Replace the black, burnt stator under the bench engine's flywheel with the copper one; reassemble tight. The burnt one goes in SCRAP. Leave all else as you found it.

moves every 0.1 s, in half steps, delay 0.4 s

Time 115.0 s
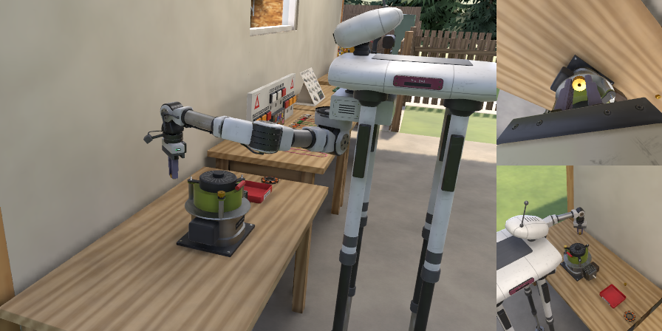C520 R438649626500600500463500593023e517593580

R488622479499524502500
R494620494499510502500
R496616499
R498610499
R500602500500500500500
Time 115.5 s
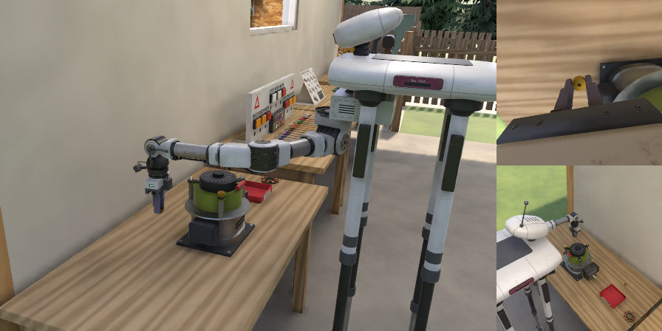C520 R429675608501600500525500597023e515609579

R499578502
R499550502
R500526500
R500514500
hold
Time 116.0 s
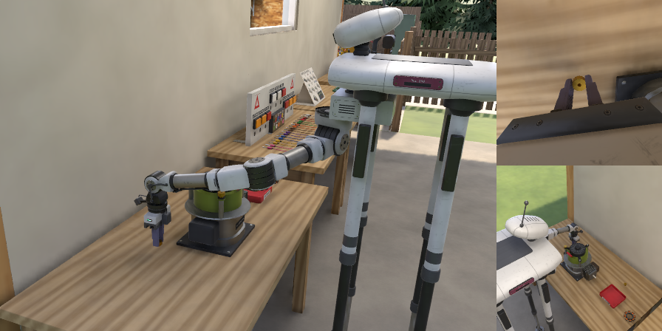C520 R429705607500600500530500596023e514624582

hold
R500508500500500500513
hold
hold
hold
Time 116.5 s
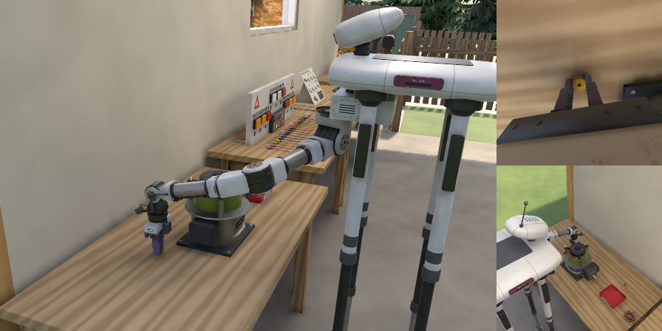C520 R429712607500600500530500595023e513627584

R499490502
R500474500
R500448500
R500416500
R502394501
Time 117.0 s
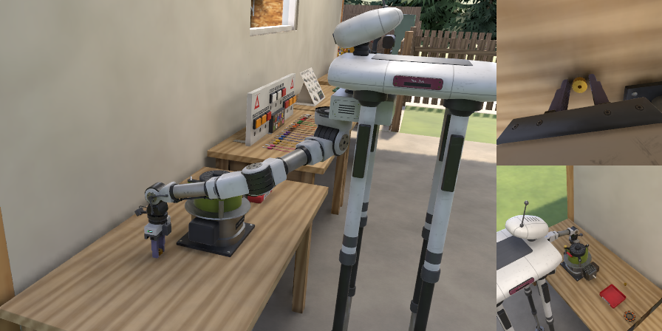C520 R429713607500600500530500595036e513628584

R502384501
R504380501500504500500e511446485
R508376501500512500500
R518376502501528498504
R534378507501554498500
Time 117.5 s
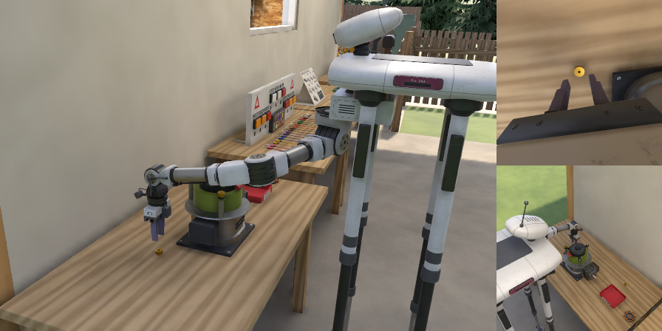C520 R429694607500600500530500596036e514619581

R548388509498578499500
R560404511498598499500
R565424513498608499500
R567442513499614497500
R568456511499616497500
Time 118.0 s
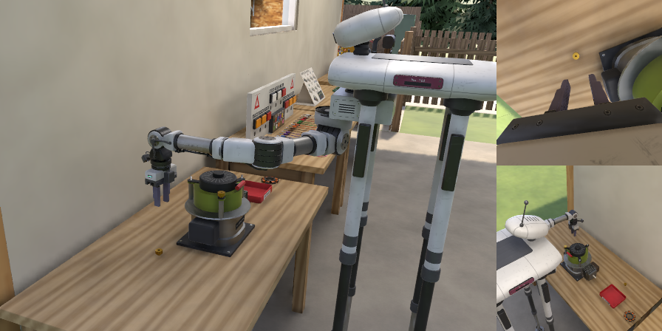C520 R434661608500600500556500583036e518603576

R570466512501616498500
R570474512501614498500
R567482513498614499500
R567488513498614499500e541502477
R567494513499616497500e544488481
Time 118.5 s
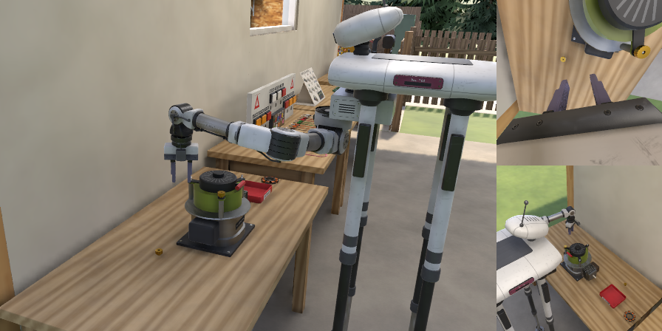C520 R451643611500600500600500498040e530594569

R568500511499616497500e542500480
R568506511499614497500e541520477
R564520510501608498500e536532480
R558538510501600498500
R544546508499576497500
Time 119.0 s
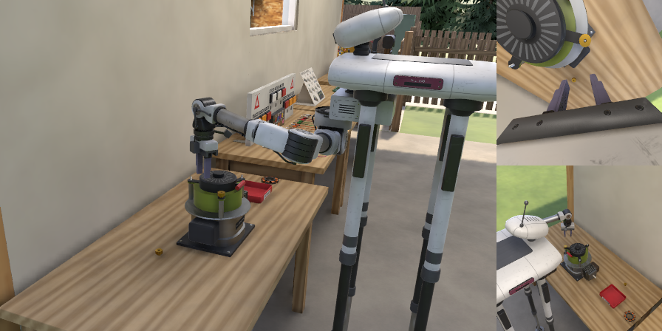C520 R469639614499600499548500412040e541593562

R522542505498538499500
R506530502500510500500
R500516500
R500506500
hold
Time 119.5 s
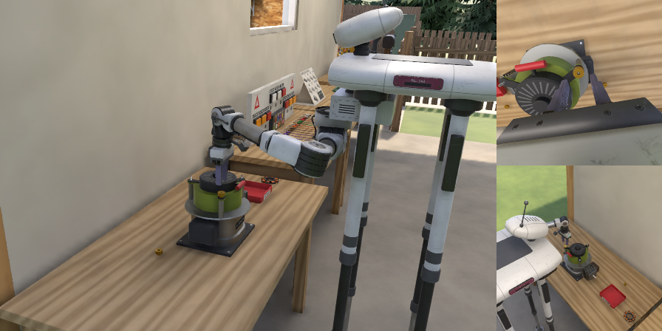C520 R483647617500600500466500406040e550601557

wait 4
R498510499
R496522501
R496530501
R498534499
R500528500
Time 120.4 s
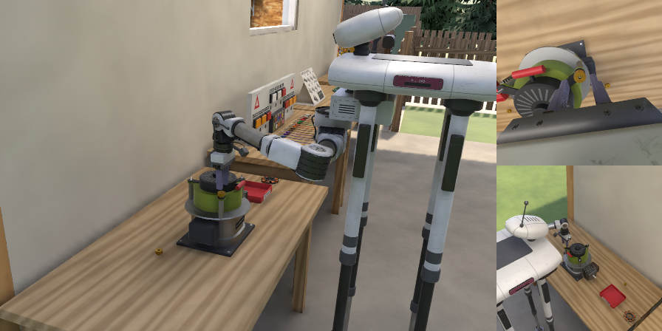C520 R483650617500600500465500406040e551604557

R500518500
R500508500
hold
hold
R500500500500500500472
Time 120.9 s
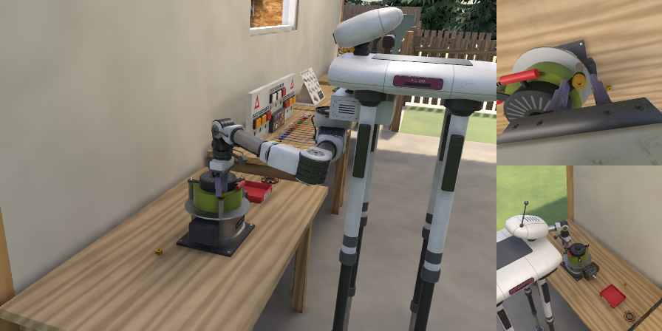C520 R483657617500600500465500406040e551607557

hold
hold
hold
hold
hold
hold
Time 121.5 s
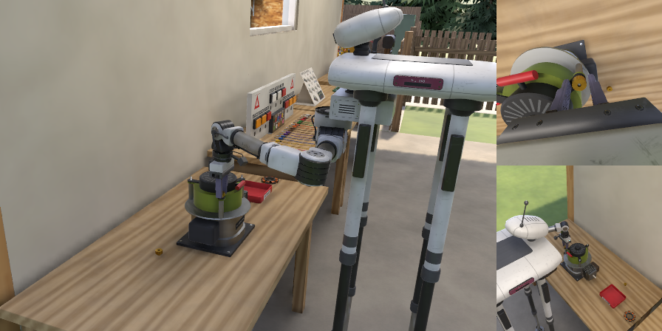C520 R483658617500600500465500406026e551608557

hold
R500500500500466500500
R500500500500430500500
R500500500500402500500
R500500500502388501500
R500500500502380501500
R500500500502378501500e505496497
R500500500502378501500
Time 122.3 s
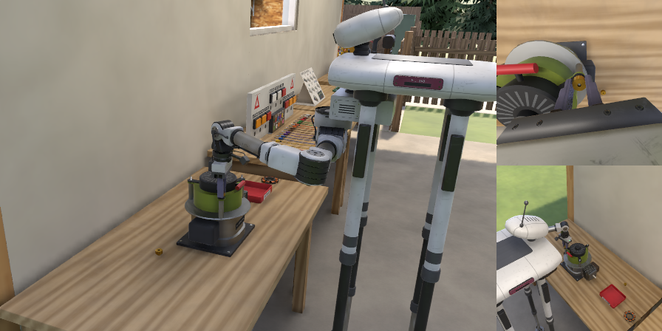C520 R483658617500600500489500401023e551607557

R500500500502378501500
R500500500501378503500
R500500500501378503500
R500500500501378503500e504494499
R501500498501378503500
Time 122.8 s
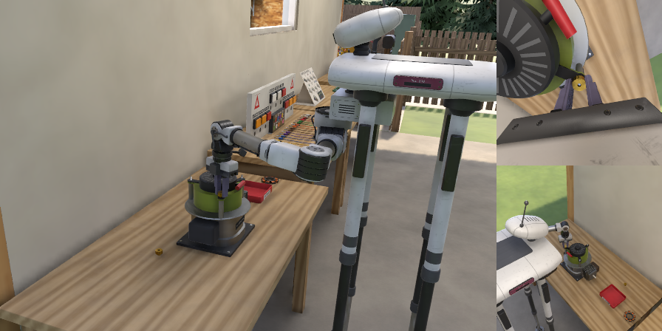C520 R483658617501600500582499442023e551604557

R501500498501378503500
R500500500499378502500
R500500500499378502500
R502500501499378502500
R502500501499378502500e504490499
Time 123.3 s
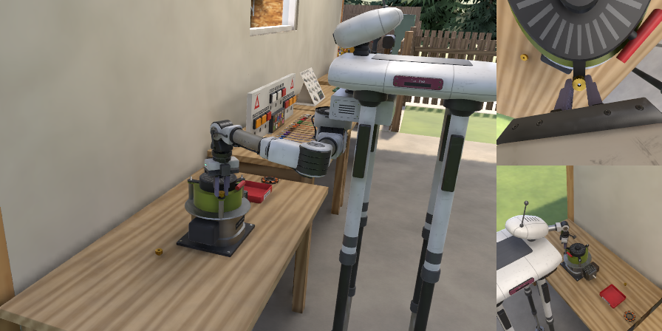C520 R483658617501600500588499548023e551601557

R502500501499380502500
R502500501500380500500
R502500501500378500500
R502500501500378500500
R502500501500378500500
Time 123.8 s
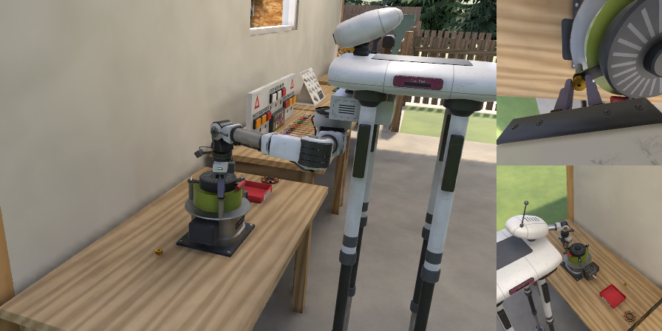C520 R482658617500600500496500600023e552596557

R502502501499378502500
R501502503499382502500e503480503
R501502503501394503500
R501502503502412501510
R501502503500448500500
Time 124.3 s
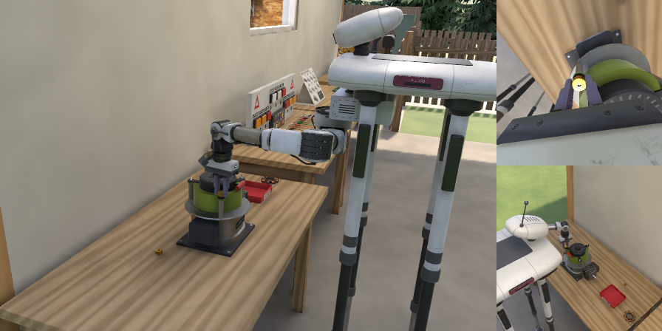C520 R483658617501600500409501541023e552590558

hold
R500500500
R498500499502506501500
R498500499500534500500
R500500500500568500500
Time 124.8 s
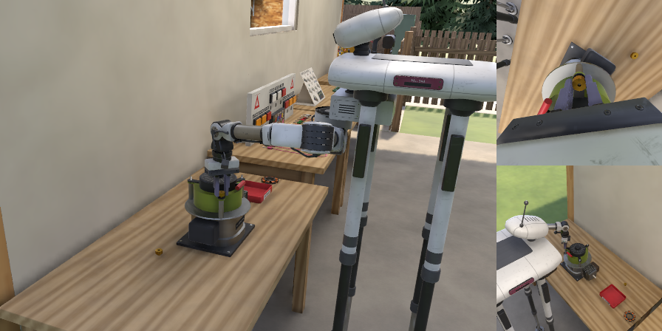C520 R483658617501600500409501460030e552586560

R500500500500596500500
R500500500500612500500
R500498500500620500500
R500498500500622500500e500528494
R501500498500622500500
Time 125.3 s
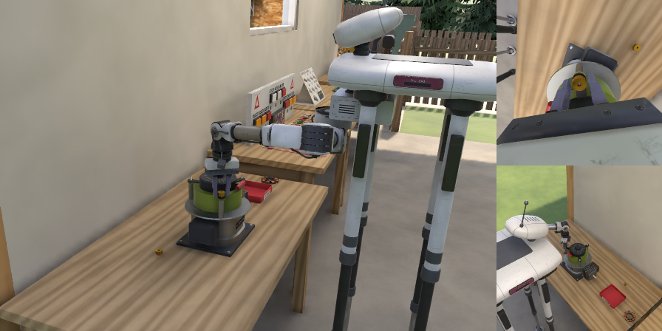C520 R483658617501600500402501482033e552587559

R500502500500622500500
R500500500498622499500
R500500500499622502500
R500500500500622500500
R500500500500620500500
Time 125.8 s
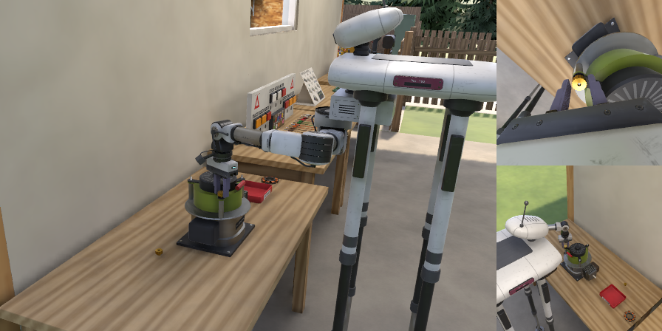C520 R483658617500600500437500578033e552594558

R500500500498620499500
R500500500498622499500
R500500500500622500500
R498500499500622500500
R500500500498622499500
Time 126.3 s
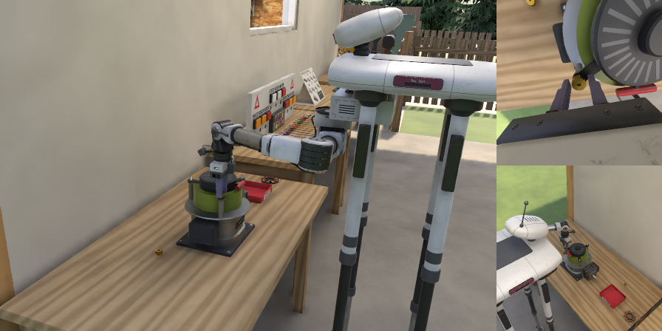C520 R483658617500600500541500591033e552598557

R500500500498622499500e499520497
R500500500500622500500
R500500500500622500500
R500500500498620499500
R500500500498620499500
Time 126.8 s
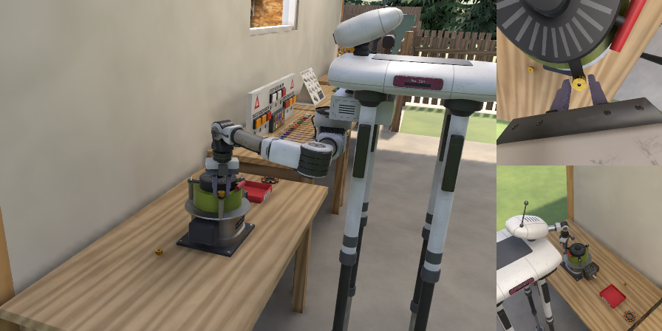C520 R483658617500600500600500503033e552602557

R500500500498622499500
R500500500498620499500
R500500500498608499500
R500500500500588500479
R500500500500552500500
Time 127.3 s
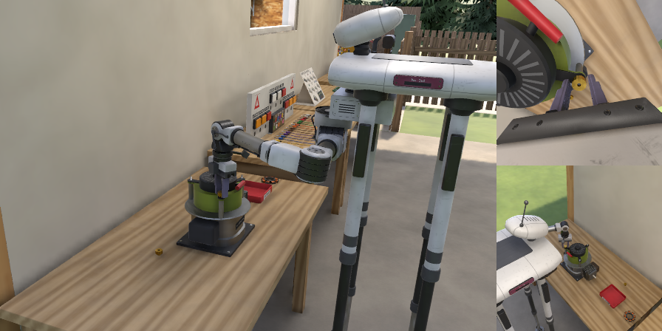C520 R483658617500600500548500412033e551606557

hold
hold
hold
hold
hold
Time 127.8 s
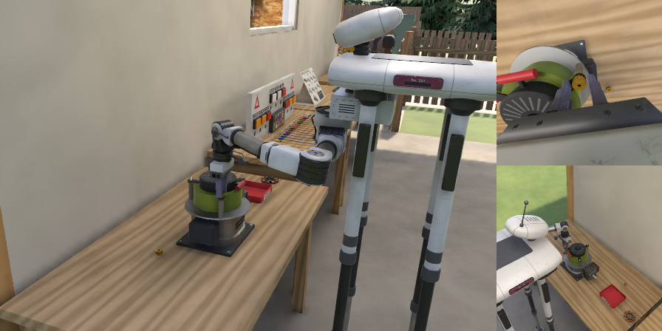C520 R483658617500600500466500406033e551607557

hold
R500500500500466500500e497504501
R500500500500428500500
R500500500500402500500
R500500500500388500500
R500500500502380501500
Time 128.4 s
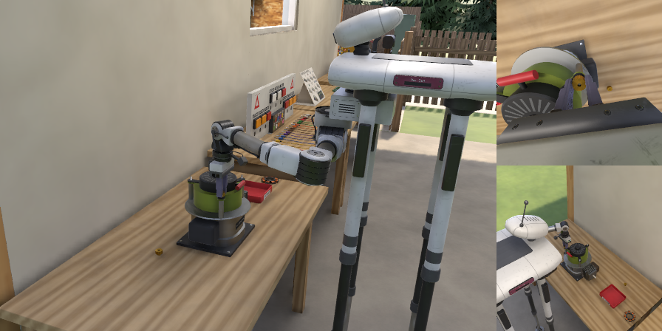C520 R483658617500600500467500406023e551607557

R500500500502378501500
R500500500502378501500
R500500500502378501500e505498497
R500500500501378503500
R500500500501378503500
